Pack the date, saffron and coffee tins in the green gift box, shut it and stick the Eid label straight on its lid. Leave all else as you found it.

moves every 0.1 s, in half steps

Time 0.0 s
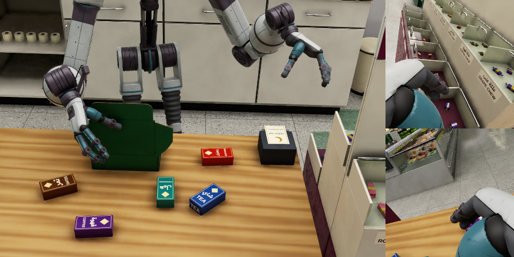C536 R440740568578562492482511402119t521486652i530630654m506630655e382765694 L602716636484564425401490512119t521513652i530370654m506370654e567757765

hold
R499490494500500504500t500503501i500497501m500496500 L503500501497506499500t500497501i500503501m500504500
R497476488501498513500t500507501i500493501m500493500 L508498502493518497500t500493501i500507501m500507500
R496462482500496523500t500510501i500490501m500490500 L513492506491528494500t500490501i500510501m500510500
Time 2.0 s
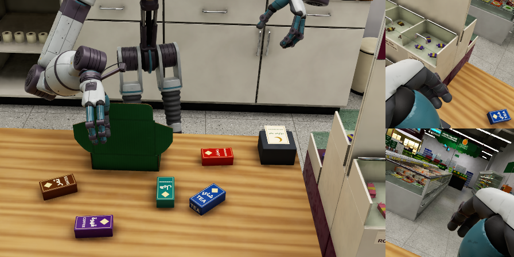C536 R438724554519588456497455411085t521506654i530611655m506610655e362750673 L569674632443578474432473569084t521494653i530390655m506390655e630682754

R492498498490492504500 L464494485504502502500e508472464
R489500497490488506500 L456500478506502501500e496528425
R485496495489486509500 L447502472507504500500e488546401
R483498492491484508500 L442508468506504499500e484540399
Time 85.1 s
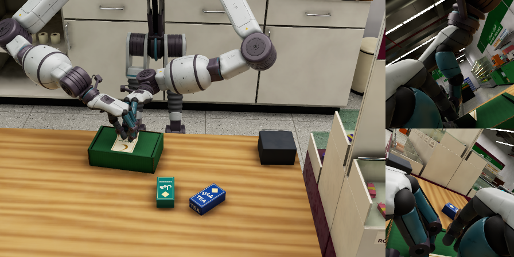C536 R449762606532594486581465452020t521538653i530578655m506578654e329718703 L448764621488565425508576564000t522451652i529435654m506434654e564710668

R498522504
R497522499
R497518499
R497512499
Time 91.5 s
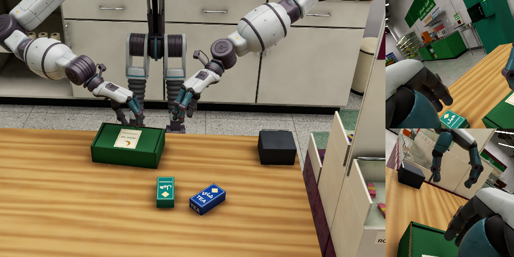C536 R450758623532594486581465453051t523518654i530590655m506590654e323718712 L498741611472592472545538581069t521487653i530397654m506397655e616651696

R447448495t498497499i500510500m500510500
R426454494
R414458495t499500500
R410460495e449438532
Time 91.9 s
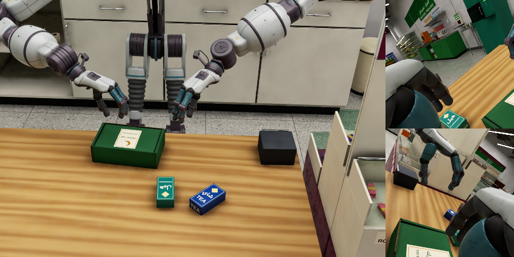C536 R433747622532594486581465453060t522517653i530598655m506598654e314707717 L498741611471592472545538581069t521487653i530397654m506397655e616651696

R410460495
R410460495
R411462494
R421466495
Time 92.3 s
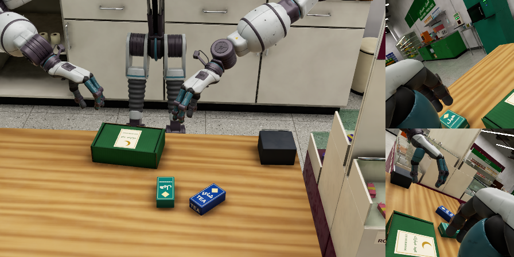C536 R416739621532593486581465453060t521518653i530598655m506598654e304695725 L498741611471592472545538581069t521487653i530397654m506397655e616651696

R441474497
R463484497
R482494497
hold
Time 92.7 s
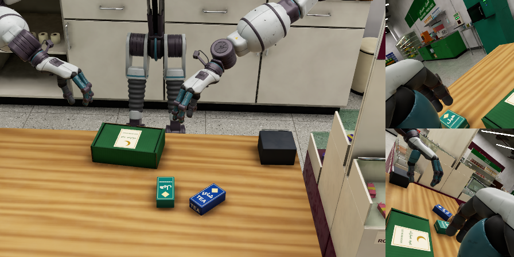C536 R407735620533594486581465453060t521518653i530598655m506598654e301691729 L498741611472592472545538581069t521487653i530397654m506397655e616651696

L500500500
hold
hold
hold
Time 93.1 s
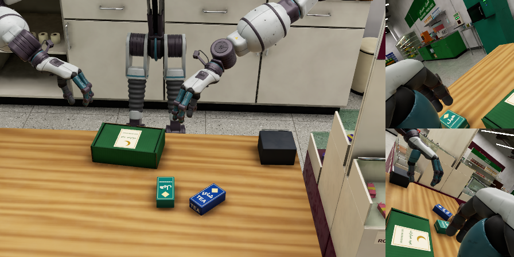C536 R407735620532594486581465453060t521518653i530598655m506598654e301691728 L498741611472592472545538581069t521487653i530397654m506397655e616651696

hold
hold
hold
hold
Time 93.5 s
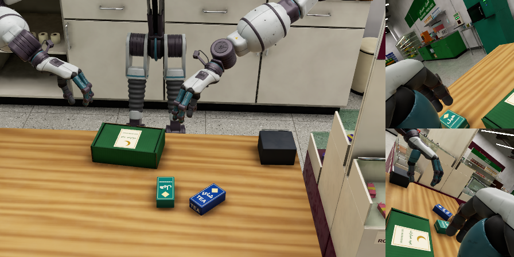C536 R407735620532594486581465453060t521518653i530598655m506598654e301691728 L498741611472592472545538581069t521487653i530397654m506397655e616651696

done
